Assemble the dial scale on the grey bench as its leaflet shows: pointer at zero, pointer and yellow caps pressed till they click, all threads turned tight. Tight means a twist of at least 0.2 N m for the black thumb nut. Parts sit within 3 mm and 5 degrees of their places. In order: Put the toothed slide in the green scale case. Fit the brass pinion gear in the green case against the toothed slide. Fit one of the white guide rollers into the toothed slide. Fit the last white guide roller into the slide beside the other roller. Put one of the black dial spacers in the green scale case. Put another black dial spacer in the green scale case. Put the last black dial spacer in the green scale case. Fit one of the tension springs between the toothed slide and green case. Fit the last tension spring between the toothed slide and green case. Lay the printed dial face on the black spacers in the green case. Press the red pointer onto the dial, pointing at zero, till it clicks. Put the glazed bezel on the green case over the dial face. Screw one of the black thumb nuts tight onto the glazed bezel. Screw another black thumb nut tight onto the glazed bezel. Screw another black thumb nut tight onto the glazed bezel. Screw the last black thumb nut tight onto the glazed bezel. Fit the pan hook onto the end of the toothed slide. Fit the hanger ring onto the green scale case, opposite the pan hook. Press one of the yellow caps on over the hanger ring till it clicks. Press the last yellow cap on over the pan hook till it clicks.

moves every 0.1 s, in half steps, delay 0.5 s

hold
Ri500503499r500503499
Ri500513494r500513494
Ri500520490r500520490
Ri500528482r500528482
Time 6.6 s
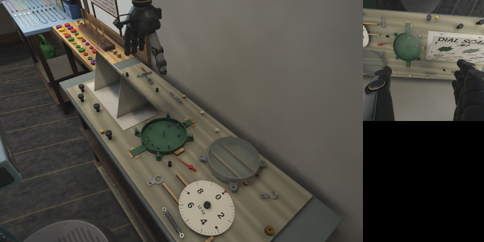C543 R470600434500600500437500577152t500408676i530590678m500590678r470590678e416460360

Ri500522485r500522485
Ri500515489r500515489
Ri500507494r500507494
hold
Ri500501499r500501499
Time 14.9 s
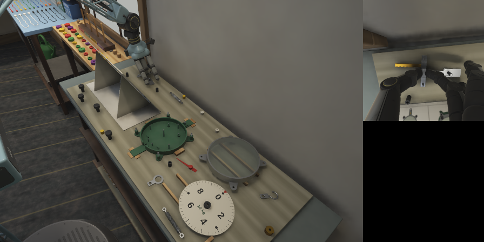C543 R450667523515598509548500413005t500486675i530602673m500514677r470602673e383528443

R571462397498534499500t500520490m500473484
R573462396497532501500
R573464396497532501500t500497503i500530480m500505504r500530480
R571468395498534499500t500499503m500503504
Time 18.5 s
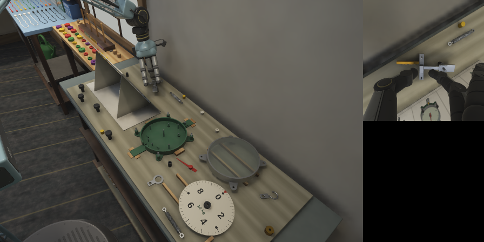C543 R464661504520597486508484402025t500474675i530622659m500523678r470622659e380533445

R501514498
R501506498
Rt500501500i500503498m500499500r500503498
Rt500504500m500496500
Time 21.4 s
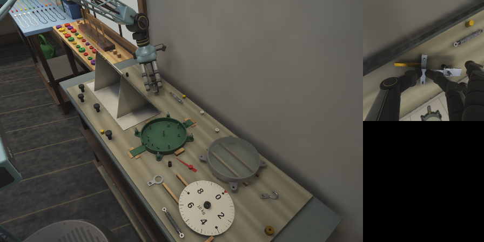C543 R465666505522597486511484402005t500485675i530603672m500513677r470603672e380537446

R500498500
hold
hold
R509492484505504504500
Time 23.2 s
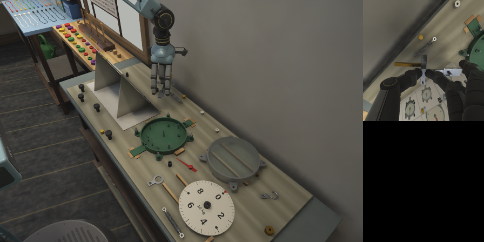C543 R483649473501600500484501401005t500485675i530594676m500513677r470594676e402508429

R478510407498528499500
R456510408498528499500
R449510409498528499500
R449510409500530500500
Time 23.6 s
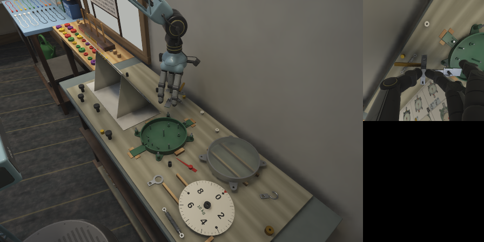C543 R496649453501600500464500407005t500485675i530594676m500513677r470594676e412505423

R448510411499530502500
R450514412497528501500
R452518417497526501500
R457522430499522502500
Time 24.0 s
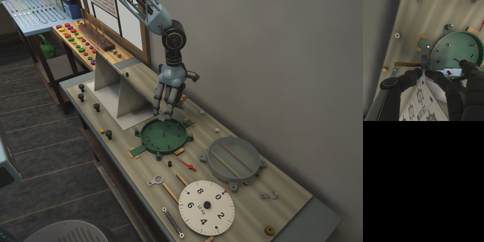C543 R491651433501600500446500416005t500485675i530594676m500513677r470594676e411498419

R468522446499516502500
R479522461497512501500
R487520475497508501500
R492518488500504500500e511510505
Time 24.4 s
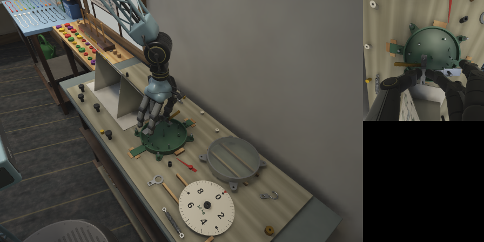C543 R480654414501600499430501429005t500485675i530594676m500513677r470594676e410492414

R498518495
R499512497
hold
hold
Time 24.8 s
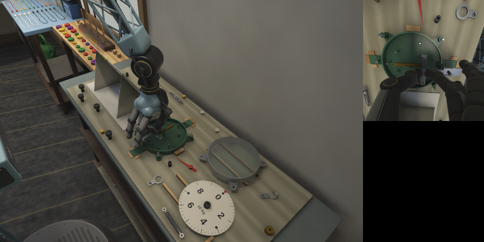C543 R474659404501600499422500438005t500485675i530594676m500513677r470594676e414492412

hold
hold
hold
hold
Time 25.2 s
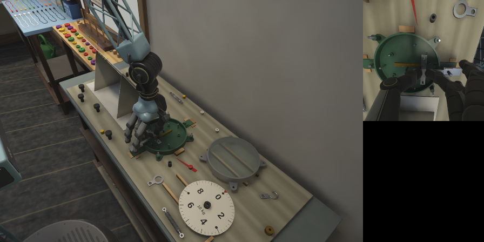C543 R474662403501600499421500438005t500485675i530594676m500513677r470594676e415493412

R503502503
R505504504498498499500
R505506504
hold
R500502500
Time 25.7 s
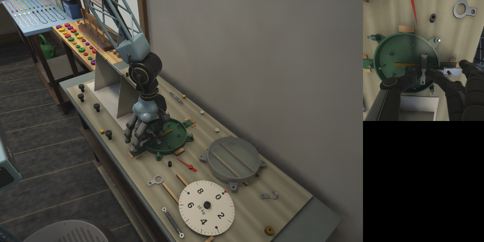C543 R474662403501600499421500438005t500485675i530594676m500513677r470594676e415493412

R500502500
R500502500
R500504500
R500506500
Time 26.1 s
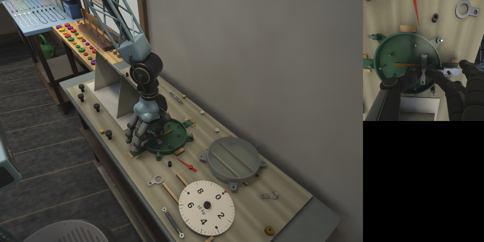C543 R474663403501600498422500438005t500485675i530594676m500513677r470594676e415494413

R500510500
R500512500
R501512498
R501508498
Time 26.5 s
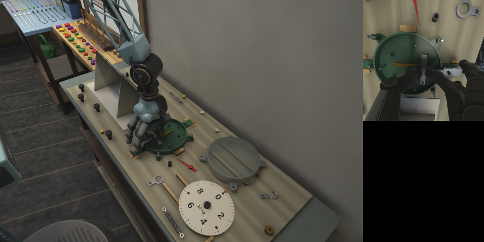C543 R474664403501600498422500438005t500485675i530594676m500513677r470594676e416495414

R500504500
R500504500
hold
R498502499
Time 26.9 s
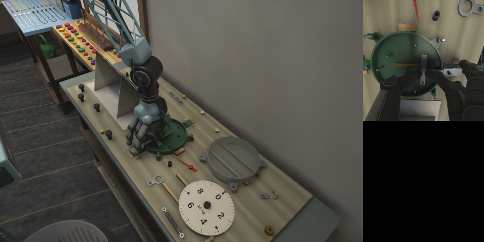C543 R474666403501600498422500438005t500485675i530594676m500513677r470594676e418496414

R496502498
hold
hold
hold
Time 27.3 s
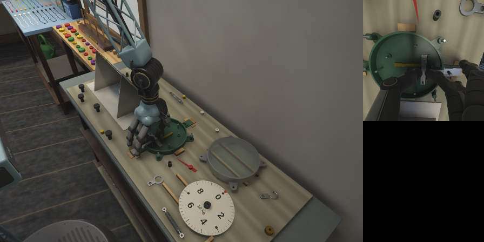C543 R475667403502600498422500438005t500485675i530594676m500513677r470594676e418497414

hold
hold
Rt500512495m500481492
Rt500499500m500499500
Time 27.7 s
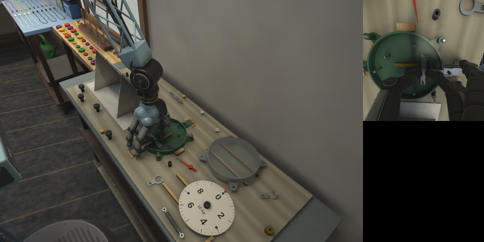C543 R474668403502600498422500438005t500485675i530594676m500513677r470594676e419497414

Rm500501500
hold
Rt500499499m500500499
Ri500502499m500500499r500502499
Rt500496500i500504498m500502500r500504498
Rt500495501m500502500
Rt500494501
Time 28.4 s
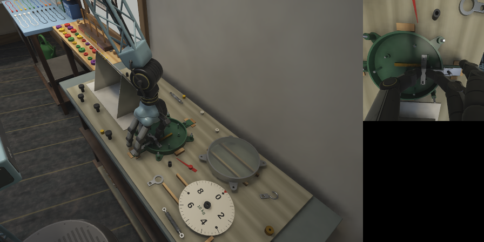C543 R474668403501600498422500438008t500483676i530594676m500515678r470594676e419497414

hold
R502502501t500494501
hold
Rt500494501
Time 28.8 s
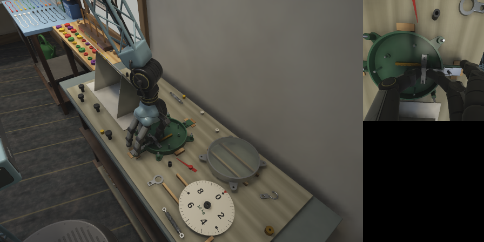C543 R474668403502600498422500438011t500483675i530597674m500517677r470597675e419497414

hold
hold
R504482502t500494502
R504466502
R500462500t500497501i500502499r500502499
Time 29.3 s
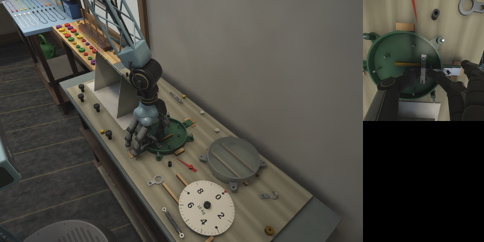C543 R474668403502600498422500438013t500481675i530598674m500518677r470598674e419497414

R499470497t500501500i500512494r500512494
R500484500t500503500i500520488r500520488
Ri500519488m500501501r500519488
Ri500513491r500513491
Ri500508494r500508494
